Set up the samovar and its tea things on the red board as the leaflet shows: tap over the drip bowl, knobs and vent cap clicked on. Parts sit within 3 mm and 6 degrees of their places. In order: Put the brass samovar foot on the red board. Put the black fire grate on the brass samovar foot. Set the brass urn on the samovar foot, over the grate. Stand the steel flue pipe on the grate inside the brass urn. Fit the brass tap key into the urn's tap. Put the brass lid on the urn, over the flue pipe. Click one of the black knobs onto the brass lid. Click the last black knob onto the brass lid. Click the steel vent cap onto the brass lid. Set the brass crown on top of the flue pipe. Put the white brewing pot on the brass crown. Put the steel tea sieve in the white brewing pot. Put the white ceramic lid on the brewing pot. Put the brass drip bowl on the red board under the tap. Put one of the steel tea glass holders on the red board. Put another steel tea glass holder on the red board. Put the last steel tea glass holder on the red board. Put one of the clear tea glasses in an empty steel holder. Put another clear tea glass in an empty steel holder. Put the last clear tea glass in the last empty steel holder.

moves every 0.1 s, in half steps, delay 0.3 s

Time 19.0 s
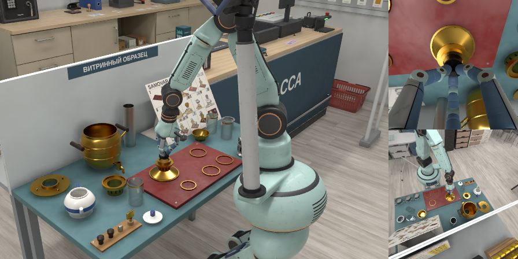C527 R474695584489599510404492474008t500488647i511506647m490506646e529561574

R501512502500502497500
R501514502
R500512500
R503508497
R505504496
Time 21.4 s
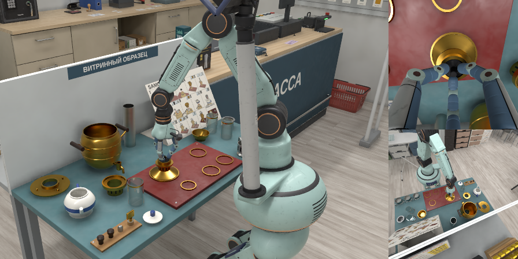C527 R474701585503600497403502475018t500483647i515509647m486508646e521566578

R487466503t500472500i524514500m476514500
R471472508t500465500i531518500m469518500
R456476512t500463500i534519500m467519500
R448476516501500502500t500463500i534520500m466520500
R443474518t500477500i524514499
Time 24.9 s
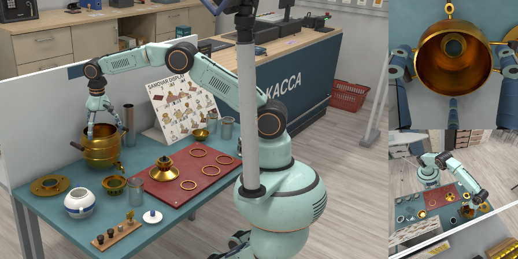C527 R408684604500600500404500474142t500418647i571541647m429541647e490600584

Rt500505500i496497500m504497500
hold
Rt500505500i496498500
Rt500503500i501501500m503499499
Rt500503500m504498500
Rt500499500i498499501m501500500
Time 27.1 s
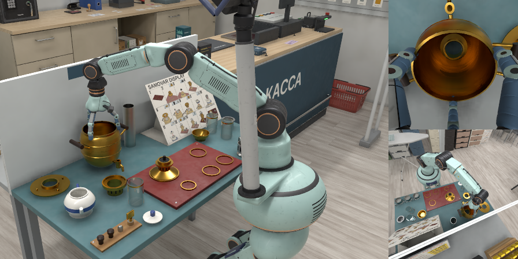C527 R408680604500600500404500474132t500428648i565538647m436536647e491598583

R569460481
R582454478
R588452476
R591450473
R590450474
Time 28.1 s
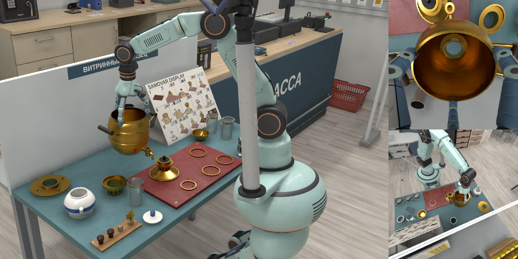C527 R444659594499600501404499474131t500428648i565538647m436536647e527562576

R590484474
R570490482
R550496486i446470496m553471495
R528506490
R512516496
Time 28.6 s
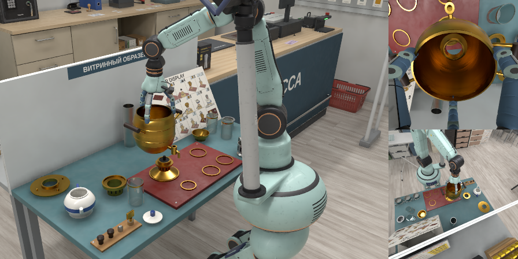C527 R469654587499600501404499474131t500428648i566538647m437536648e549554571

R503524500
R501524502
R500510500
hold
R502492499
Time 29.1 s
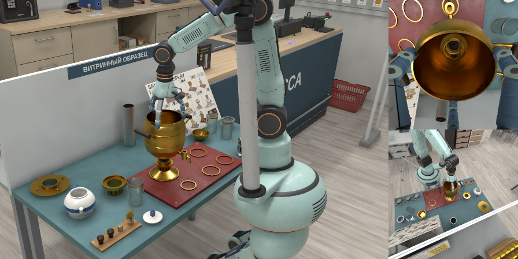C527 R474660585500600501404500474131t500428648i566538647m437537647e549554571

hold
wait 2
Rt500537500i445471496
R503490500
hold
hold
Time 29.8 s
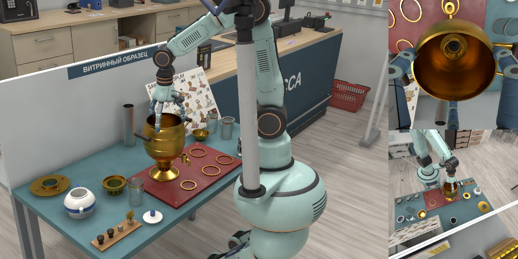C527 R474661585500600501404500474131t500428648i565538647m437536647e548554571

hold
R499500498
R499508498
R500508497499498498500
R502504499
R500502500500500500500
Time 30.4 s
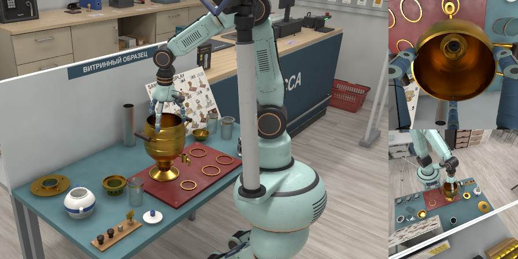C527 R474662585500600501404500474131t500428648i565538647m436536647e547554571

R501502502
R503502500
R502502499
hold
hold
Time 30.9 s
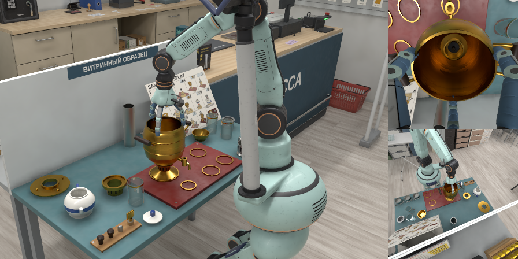C527 R474666585500600500404500473131t500428648i565538647m436536647e546554572

R500500500t499528502i457478501m541479500
Rt500509502i486492504m514493503
R502500499t500499500i501501500m499501500
Rt500497500i503502500m497501500
Rt500497500m497502500
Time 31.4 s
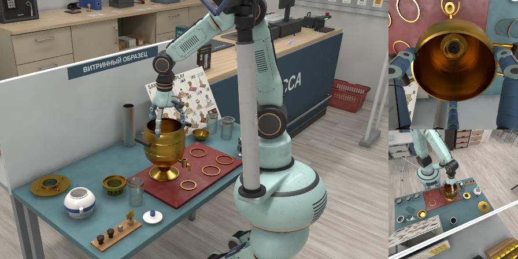C527 R474667585500600500404500473134t500426648i566538647m436537647e545555572

hold
Ri499500500
Rt500497500
R500496500t500495500i502501500m498501500
R500478500t500496499
R500462500t500504499i496497499m504498499
R498460504500502500500t500512499i490494499m510495499
R495466509500504500500t500511499i491495499m509495499
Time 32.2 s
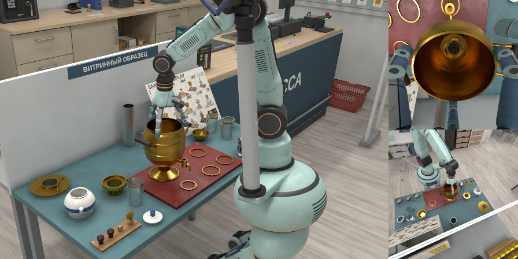C527 R474665585500600500404500473142t500418647i570541647m430540647e546554571

R485482523500510500500t500509500i491495500m510494500
R473496537500516500500t500507500i490494500m510494500
R458502557503524500500i490494500m511494500
R449504571503530500500t500506500i490494500m510494500
R444504581501534502500t500506500i490494500m510494500
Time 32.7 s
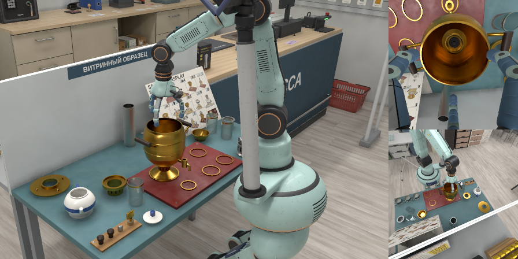C527 R471658590500600500402500481114t500434647i556532647m445532647e546554572

R442504585503536503500t500508500i490494500m510494500
R441502586504536502500t500509500i496498500m504497500
R439502584504536502500t500509500i496498500m504498500
R441504583504536505500t500509500i497498500
R442504585504536505500t500498500i498499500
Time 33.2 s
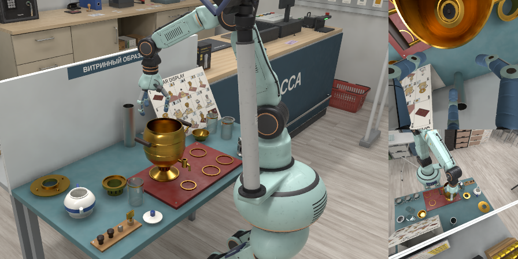C527 R456659612500600502401500512085t500445647i542524647m459524647e531562580

R441504583503536503500t500507499i486492498m513492498
R441504583503536503500t500504500i499499500m501500500
R444504578505534503500t500510499i491495498m509495498
R448506573505532503500t500501500i506503501m494503501
R459516558503524503500
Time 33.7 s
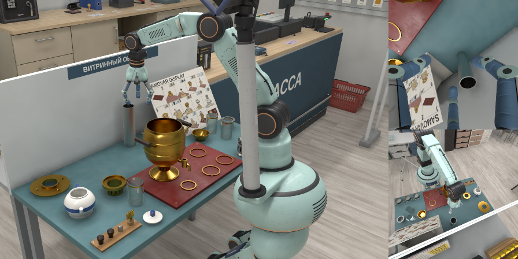C527 R440660635499600503411498545066t500454646i533519646m467519646e515575592

R470526542503518503500
R482534525503510503500
R493534508501504502500m499501500
R498520501
R500506500
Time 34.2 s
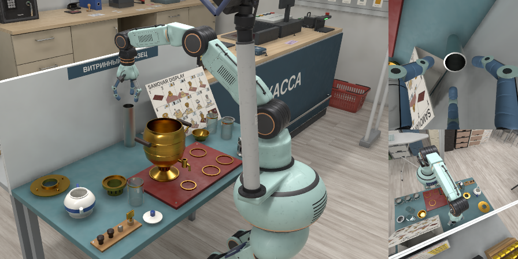C527 R430665649498600506423495563073t500455646i539522647m462522647e505590600

hold
hold
R500516503t500505500i495498500m504497500
R500532503498500501500
R500544503t500502500i497498499m503498499
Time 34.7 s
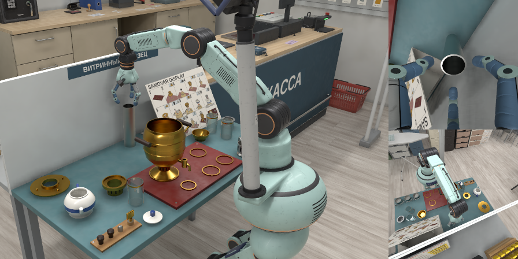C527 R430668649498600506423495564074t500455646i539522647m461522647e505590601

R500548503t500508498i490494497m511494497
R498542501t500505500i496497500m505498500
R498528501i497498501m503499501
R500514500t500503501i498499501m502499501
R500504500t500504500i496498500m503498500
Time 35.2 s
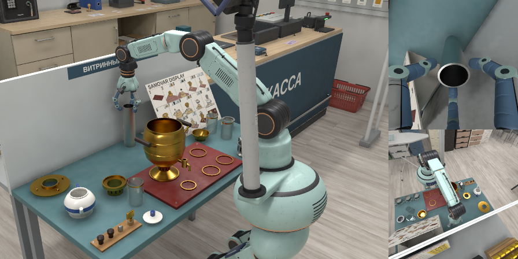C527 R430679650498600505423495564054t500464645i530517645m470517645e503594602

Rt500504500i496498500m504498500
Rt500503499i496498499m504498499
Rt500511497i485492495m515491495
Rt500519493i476486489m524486489
R500496500t500521491i473484486m527484486
R500482500t500521492
R500464500i474485487m526485487
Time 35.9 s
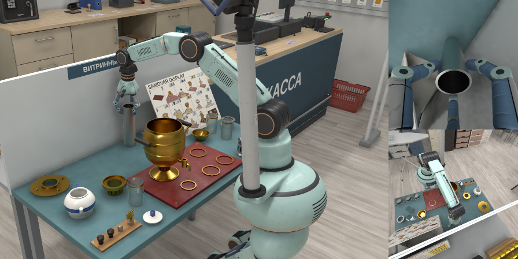C527 R430681650498600505423495564048t500468646i527516646m472516646e503594602

R502458496
R507454492
R515448480
R523438468
R530422458
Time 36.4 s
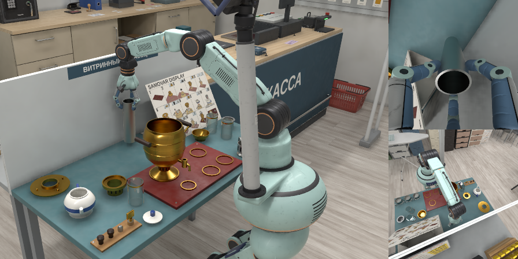C527 R430672650497600505423495564047t500468646i527516646m473516646e504591601

R534414450
R537408447
R537408447
R536410448499498498500
R536410448
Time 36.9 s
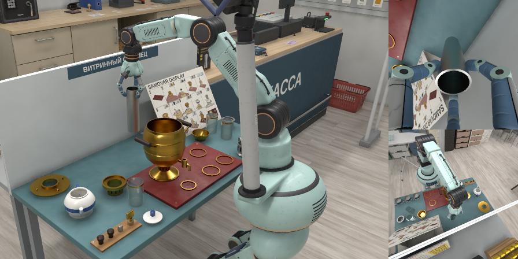C527 R439651638497600506423494564047t500468646i527516646m473516646e516574592

R537410447
R541416442
R546426435
R552438427
R557454418
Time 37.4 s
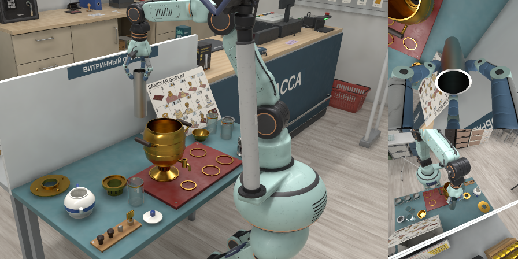C527 R449627623497600506422494563047t500468646i527516646m473516646e530562582

R559470414
R559484414
R558496415
R552508425m525484487
R544520437
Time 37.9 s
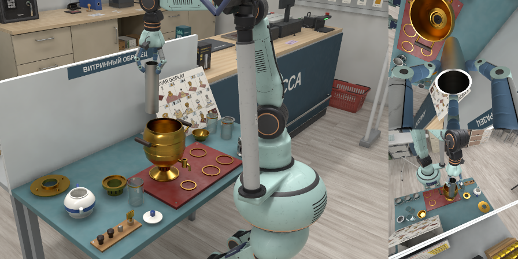C527 R464616600497600506422494563047t500468646i527516646m473516646e550553571

R529542456498498501500
R517564473
R507576489499500498500
R502584496
R499586498
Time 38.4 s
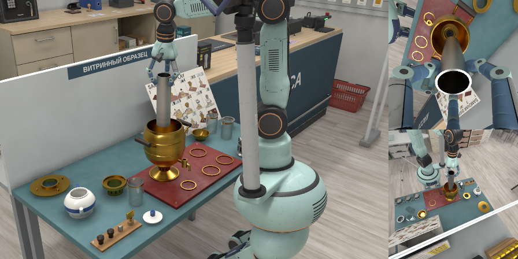C527 R474625585497600506422494562047t500468646i527516646m472516646e562551568

R500582500
R500562500
R502544499
R502520499
R500504500
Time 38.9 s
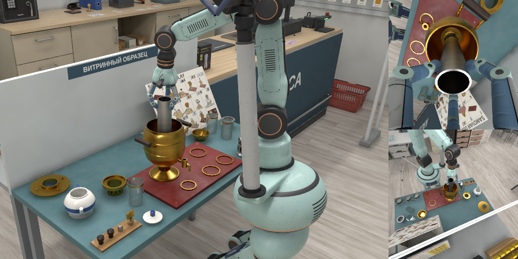C527 R474648585498600505422495562047t500468646i527516646m472516646e556552569

hold
hold
R500512500
R500522500
R498520501
R500514500498500501500
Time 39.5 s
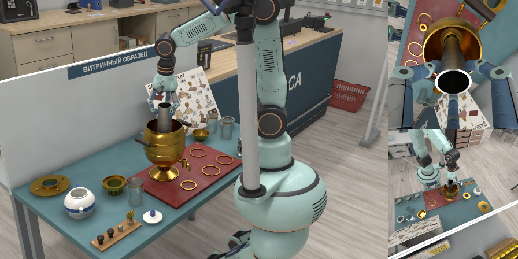C527 R474651585497600505422495562047t500468646i527516646m472516646e554552570

R500518500
R500528500
R500534500
R500534503
R500526503
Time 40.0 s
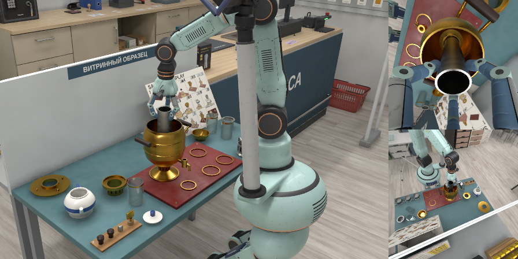C527 R474655585497600505422494563047t500468646i527515645m473516645e553553570

hold
hold
hold
R501502504
R501488504
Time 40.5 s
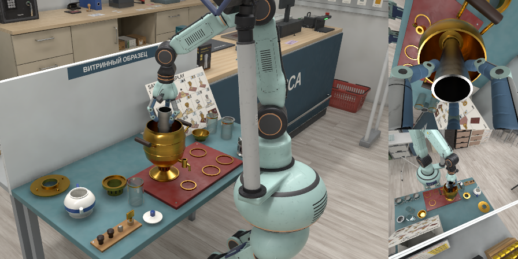C527 R474658584497600505422494563047t500467646i526514645m475517645e552553570

R498476501
R500466500
R502472499500496500500
R500480500500490500500
R500488500502482499500
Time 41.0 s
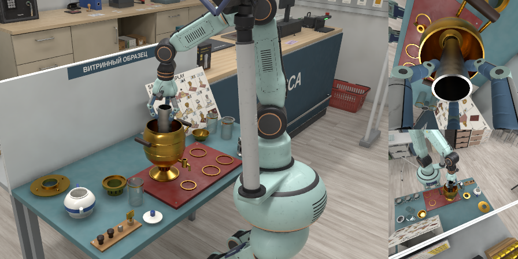C527 R474654585497600505422495563047t500467646i526514645m474517645e554553570

R500496500502476499500
R500500500500480500500
R500500500500486500500
R500498500500492500500m525485488
hold
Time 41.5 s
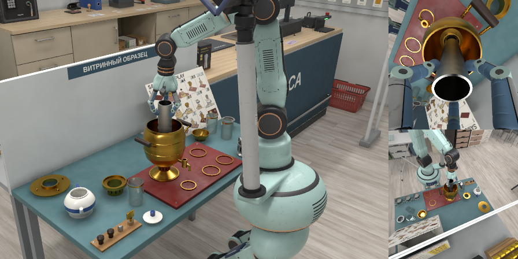C527 R474651585497600505413495549047t500467646i526514645m474517645e555552569

hold
R497504500496500498500
R496512501495500497500
R497522500
R500528500
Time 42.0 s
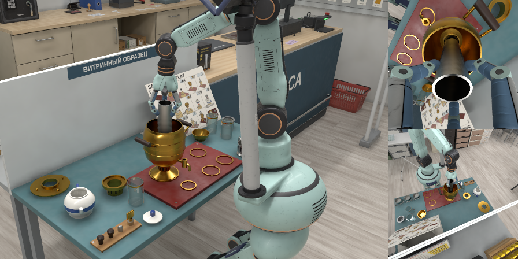C527 R474651585497600503411496546047t500467646i526514645m474517645e554552570

R502524499
R500516500
R500518500
R500524500
R500524500
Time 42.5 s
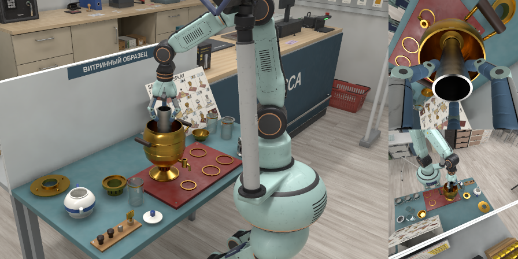C527 R474658585498600502411497546047t500467646i526514645m474517645e551553570

R501518502
R503508500
R502500499
hold
hold
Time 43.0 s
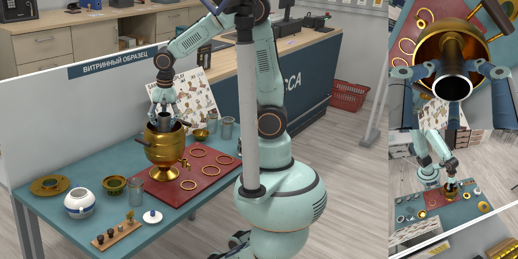C527 R474663585498600502411497546047t500467646i526514645m474517645e548554571

R500502500t500516495i481489492m519487492
Rt500506499i493496498m507495498
Rt500499500i501500500m499500500
Rt500497500i503502500m498502500
Rt500497500i503502500m497502500
Ri502501500
hold
Ri502501500m498500500
R500496500t500496500i505503501m495501501
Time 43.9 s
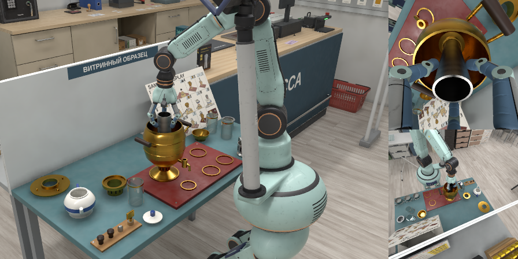C527 R474663585498600502411497546055t500463647i530517646m471520646e548554571

R500482500i505503501
R500464500i504503501
R502450499m498500500
R502446499
R497454493499502498500
R490464485499504498500
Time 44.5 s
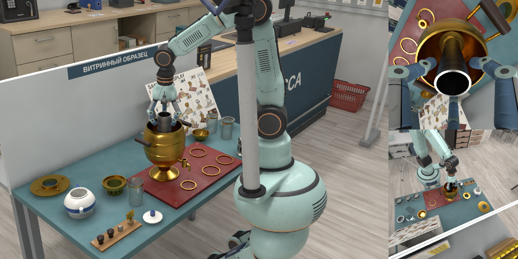C527 R474658585498600502411497546064t500459647i535520647m466521647e552553570

R483460475500504500500
R479456468500506500500t500506500i495497500m505497500
R483462470500506500500t500512500i489494500m510494500
R487474477500504500500t500512500i489494500m511494500
R493486488498502501500t500511500i490494500m510494500
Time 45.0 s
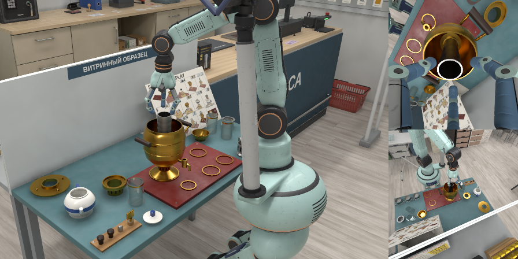C527 R471645580498600502413497549065t500460647i535520647m465520647e554552569

R497496497t500506498i492496497m507496497
Rt500503500i496498500m504498500
Rt500506498i491495497m508495497
Rt500500501i500500501m500500501
Rt500506498i492495497m507496497
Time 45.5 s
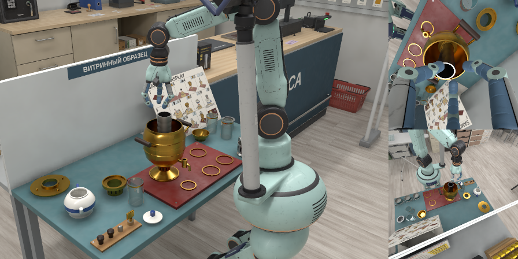C527 R469640576498600502414497551033t500475646i521512646m479512645e554552569

Rt500498501i504502501m497502501 B499501500
B495506500
Ri505503502m496502502 B491513500
B487520499
B483525499
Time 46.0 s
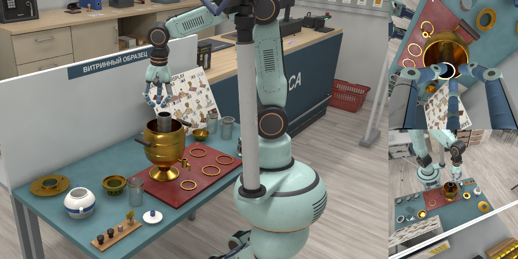C527 R469640576497600501414497551025t500479645i517510645m483510645e554552568

B480529499
B478531499
B477533499
B476534499
B478532499
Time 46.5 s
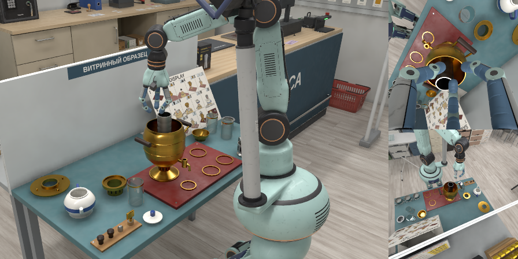C527 R468640561497600501414497551031t500476646i520512646m480512646e553552551

B480529499
B482525500
B486521500
B490515499
B494508499
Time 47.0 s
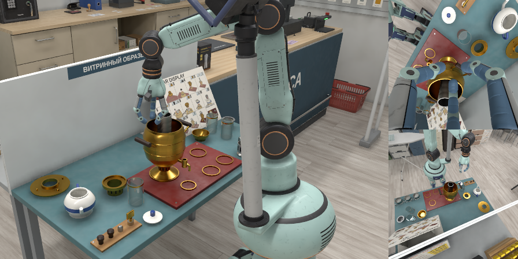C527 R466640539498600502414497552031t500476646i520512646m480512646e551552531

hold
hold
hold
hold
hold
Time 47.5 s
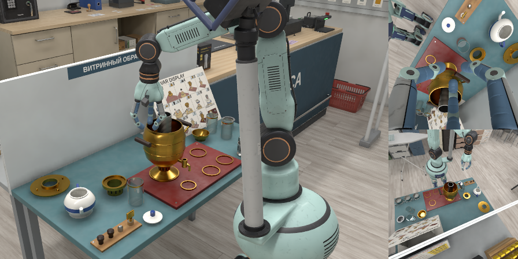C527 R466640533497600502414497552031t500476646i520512647m480512646e550552525

hold
hold
R495520491500502500500
R489544480500504500500
R482568471500504500500
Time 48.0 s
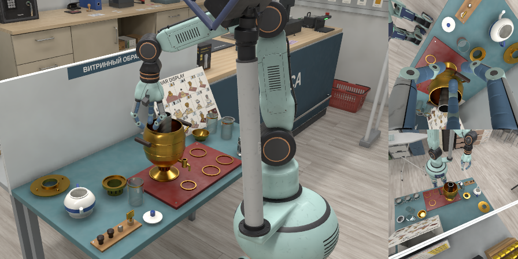C527 R465640533497600502414497552031t500476646i520512647m480512646e550552525

R478584463500506500500
R476592458500508500500
R475594456500508503500
R476596458500508503500
R475596459500506503500
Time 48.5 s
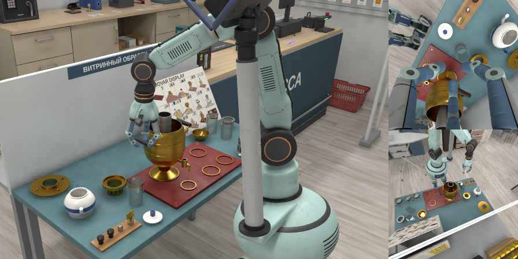C527 R460659525498600502417497556031t500476646i521512647m480512646e538555525

R475598459498506501500
R476594458498508501500
R477590462500508503500
R481584467500506503500
R489564480
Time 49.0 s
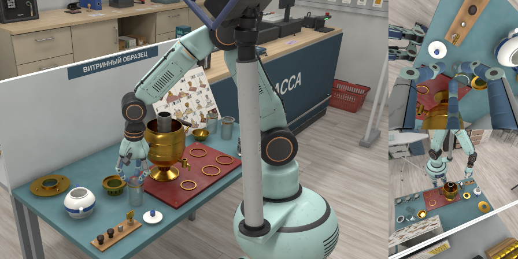C527 R453686513498600502422497562031t500476646i521512647m480512646e518564522

R497544493
R500522500
hold
hold
hold
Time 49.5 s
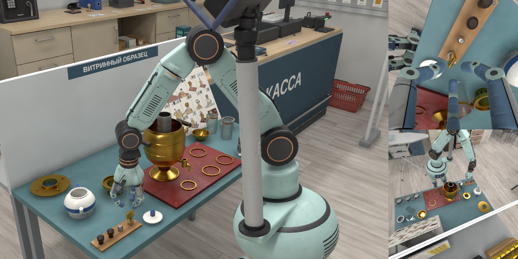C527 R451702508497600503423496564031t500476646i521512647m480512646e507571519

hold
hold
R497500500
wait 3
R501512502
R500526503
R498534501
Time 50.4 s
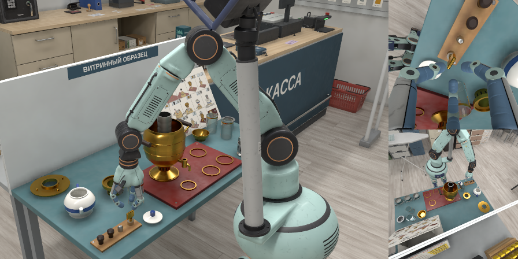C527 R450702508497600502423496564031t500476646i521512647m480512646e507571519

R498534501
R500528500
R500520500
R500512500
hold
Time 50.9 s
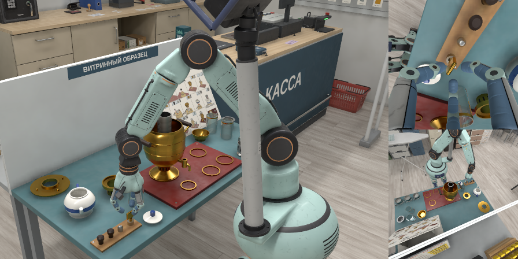C527 R450709509497600502423496564031t500476646i521512647m480512646e502576519

hold
Rt500504500i496497500m504498500
hold
Rt500504500i496497500m504498500
Rt500504500i495498500m504498500
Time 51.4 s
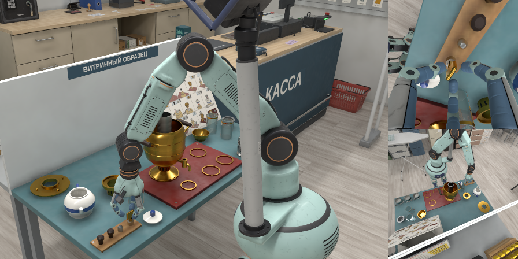C527 R450711509497600502423496564030t500477646i520512647m480511646e501577519

Rt500504500i496498500m504498500
Rt500504500i495498500m504498500
Rt500504500i495497500m504498500
Rt500504500i495497500m504497500
Rt500499500i495497500m504497500
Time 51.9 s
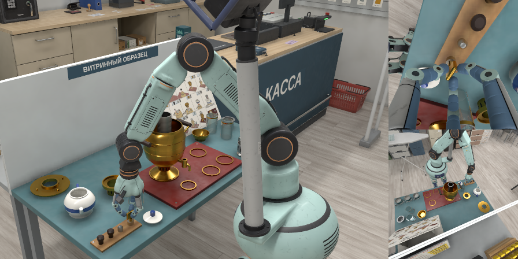C527 R450711509497600502423496564016t500484646i513508647m486508646e501577519

Ri500500499m505497500
Ri501500499m505497500
Rm505497500
Rt500502499i499499499m502498498
Rt500505498i494496497m505496496
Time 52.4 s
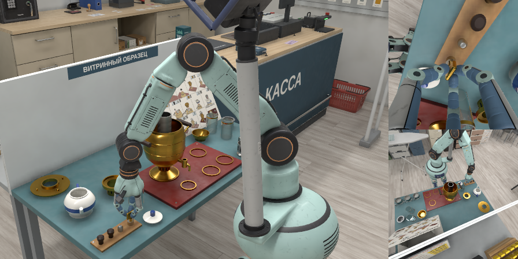C527 R450711509497600502423496564010t500483647i510506647m492506647e501577519

R500498500t500508497i491494496m507495495
R500486500m506495496
R500472500i495496497
R500468500
R500470500t500507497
